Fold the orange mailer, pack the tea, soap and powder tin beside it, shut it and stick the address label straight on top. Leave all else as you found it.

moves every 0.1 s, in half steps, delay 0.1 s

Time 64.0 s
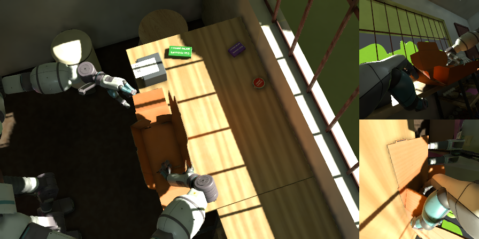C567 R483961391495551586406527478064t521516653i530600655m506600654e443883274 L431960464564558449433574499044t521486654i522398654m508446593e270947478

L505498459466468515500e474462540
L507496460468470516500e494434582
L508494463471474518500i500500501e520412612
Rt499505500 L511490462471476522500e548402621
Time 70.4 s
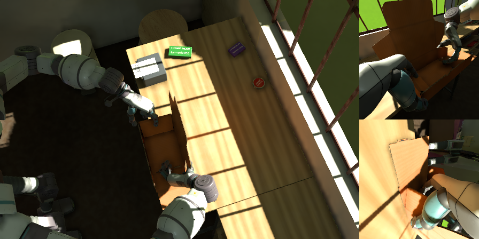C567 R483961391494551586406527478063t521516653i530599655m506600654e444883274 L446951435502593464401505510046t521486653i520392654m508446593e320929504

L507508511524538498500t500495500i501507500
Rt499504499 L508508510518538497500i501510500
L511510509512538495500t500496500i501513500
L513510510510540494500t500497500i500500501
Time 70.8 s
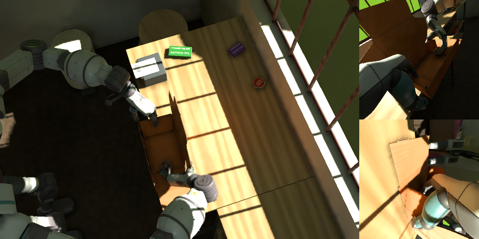C567 R483961391495551586406527479063t521517653i530600654m506600654e443883274 L447952437497599483407504538041t521482653i521395654m508446593e327923507

L510510511509540493500t500497500i500498500
Rt499504500 L511508509507538495500t500495500
L514510508507538495500t500492500
Ri510518500 L513510505505538496500t500490500
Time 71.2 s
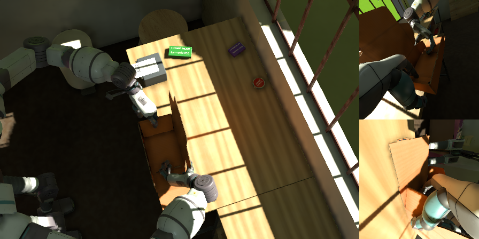C567 R483961391495551586406527478063t521516653i530600654m506600654e444883274 L449952439499600491422505562038t522478653i522395655m508446593e332920508

Rt499504500 L514508504502536497500t500491500
L515508502501534498500t500502500i500504500
L513506501501534498500t500502499i500507500m500500498
L513506501501536498500t500500499i500509500m500500497
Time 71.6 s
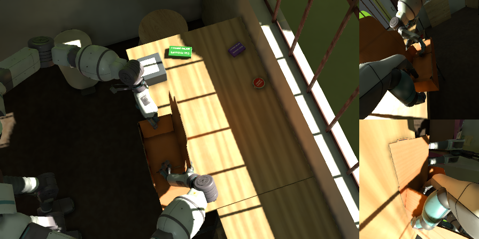C567 R483961391495551586406527479063t521516653i530600654m506600654e443883274 L451953440501600493442506581028t522469653i521394654m508446593e338919507

Rt499503500 L513506501501536498500m500500497
L513506501501532498500t500498500i501506500m500500497
L512508500504530500500t500498500i501506500
L512510495511522504500t500498500
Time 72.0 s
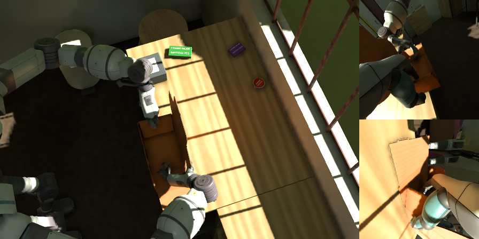C567 R483961391495551586406527479063t521516653i530600654m506600654e443883274 L454953440502600494464507593026t522469652i521400654m509446590e345918505

L511512490519510507500t500497500i501505500
Rt500503500i510518501 L509512484524502507500
L506512485526500506500t500497500i500504500
L506512490520500505500i500504500
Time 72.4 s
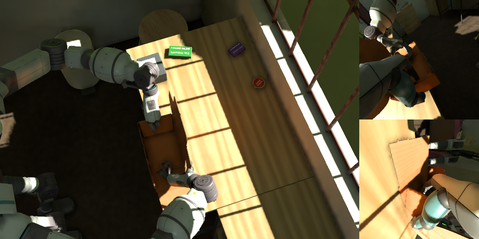C567 R483961391495551586406527479063t521516653i530600654m506600654e443883274 L455955438498600505474495596022t522467652i522404654m509446588e353916502

L506512494511500504500t500497500i500504500
L504512500507500504500t500497500i500504500
Ri511519499 Lt500497500
Lt500497500i500503500
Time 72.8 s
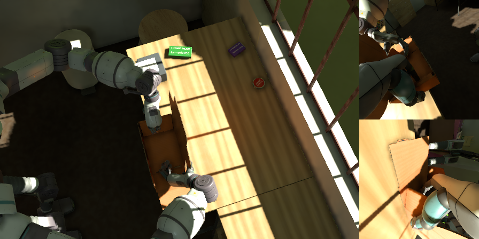C567 R483961391495551586406527478063t521516653i530599656m506600654e443883274 L455956437495599516474484595017t522464652i522408654m509446588e357914501

L502506504502500501500t500497500i500503500
Ri511519498 Li500504500
Lt500498500
L502504504t500498500i501505500
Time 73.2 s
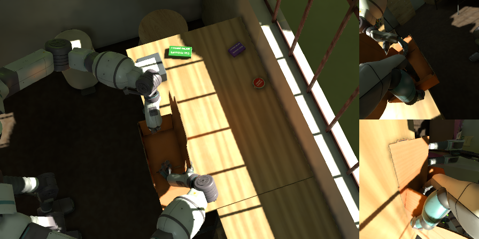C567 R483961391495551586406527478063t521516653i530599655m506600654e444883274 L455957437495598517474483595012t522461652i522410654m509446588e357914501

Li501505499
L502504504t500498499
Lt500498500
L504504505
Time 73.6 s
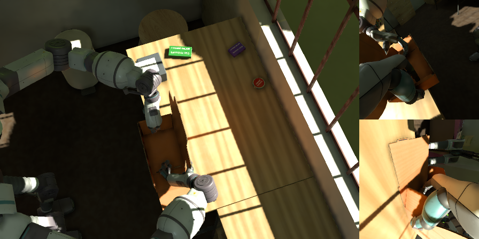C567 R483961391495551586406527479064t521516653i530600654m506600654e443883274 L455957437495598517474483595010t522459652i522411654m509446588e357914501

Ri510518500 Li500504500
L502504504
L501504505i500505500
Rt499503500 Lt500498499
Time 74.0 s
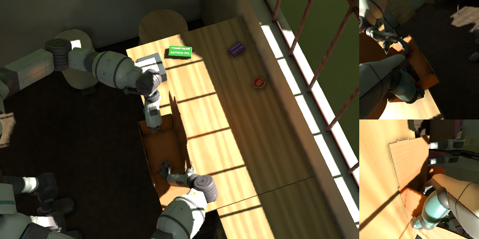C567 R483961391495550586406527479064t521516653i530600654m506600654e443883274 L455957437495598517474483595008t522457652i522411655m509445588e357914501

Li501506499
hold
hold
hold
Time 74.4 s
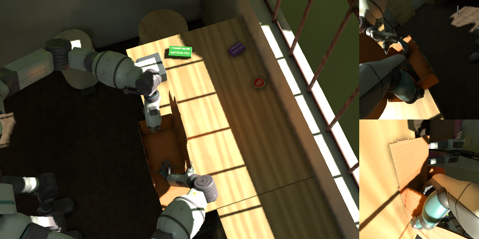C567 R483961391495550586406527479064t521516653i530600654m506600654e443883274 L455957438495598517474482595007t522456652i522412655m509445588e357914501

L504502505492498498500
L503502506482498494500
L501500505478500494500t499498500
L501500505478500494500
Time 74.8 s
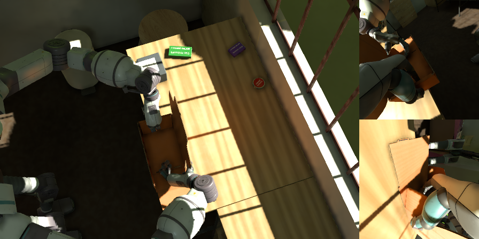C567 R483961391495550586406527479064t521516653i530600654m506600654e443883274 L455957438497599511473488596006t522456652i523413654m509445588e354915502

Rt499503499 L502502504479500497500t500498500i501505499
L502500504479500497500t500497499i500506499
Ri510518500 L502500504480500495500t501496499i501507499m500500499
L501500505478500494500t501494499
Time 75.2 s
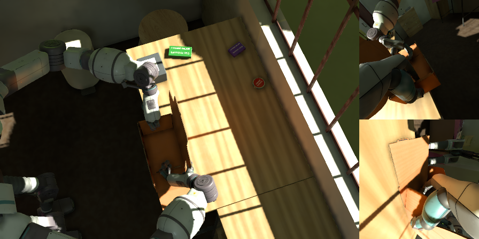C567 R483961391495551586406527479064t521516653i530600654m506600654e443883274 L455956438501600496473504596006t522456652i523414654m509446588e349918502

L501498505478500494500t501493498i501507499
L504498505480500495500t501491498i501507499m500500499
L503500502486500496500t501490497i501509498
Rt499503500 L504500500489500498500t501489497i501509498m500500499
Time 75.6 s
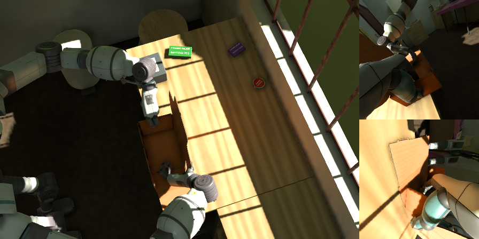C567 R483961391495551586406527478064t521516653i530600654m506600654e444883274 L455955438505598481474520594004t522455652i523417654m509446587e344922502

L503500499t501487496i501510498m500500499
Lt501486496i501510498m500500499
Lt501485495i501510497m500500499
Lt501484495i501510497m500500499
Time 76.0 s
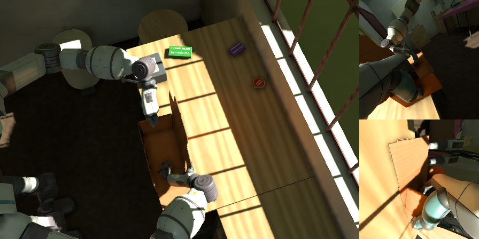C567 R483961391495551586406527478064t521516653i530600654m506600654e444883274 L455955439506597477474524593001t522454652i523420654m509446586e343923502

Lt502483494i502512497m500500499
Lt502482494m500500499
L504502498502500501500t501486496i501509498
Rt499504500 L507502492516500505500t500495499i500503499
L508502486530500508500t500501500i500500499m500500501
Ri510518500 L507506483536500510500i500499500
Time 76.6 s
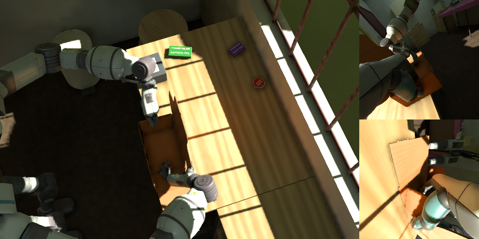C567 R483961391495551586406527478064t521516653i530600654m506600654e443883274 L455955439505598481473520594001t522455653i523421654m509446584e344922502

L509508484536500510500t500500499i500498500
Rt499503500 L508508486534500509500i500498500e547472495
L507510488530500508500t500499499i500497500e542474495
L507510492519500507500t499499499i499496500
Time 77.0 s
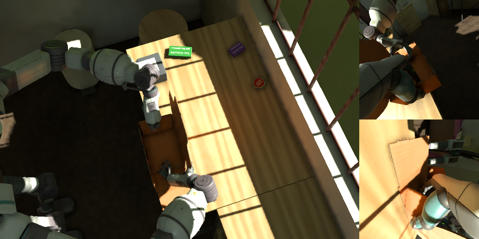C567 R483961391495551586406527478064t521516653i530600655m506600654e443883274 L455955436499600506473494596008t523461653i523418654m509446585e353916501

L505510496510500503500
Rt500504500 L504510498506500501500t499496498i499498500
L504510500t499494498i500501500m500500507
L504508500503500502500t501482495i502514497m500500505
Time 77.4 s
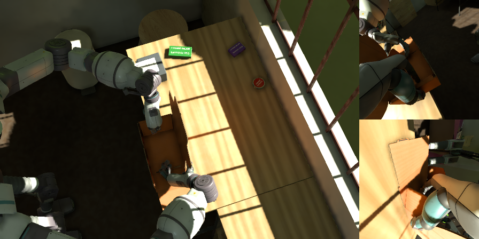C567 R483961391495551586406527478064t521516653i530600655m506600654e443883274 L456956436496599515474484595012t522463653i523414654m509446585e357914501

L504508500t502471491i504525493m500499500
Rt499504500 Lt503468489i505528491m500500496
L504506498502500501500t503469488i504521493
Lm500500496
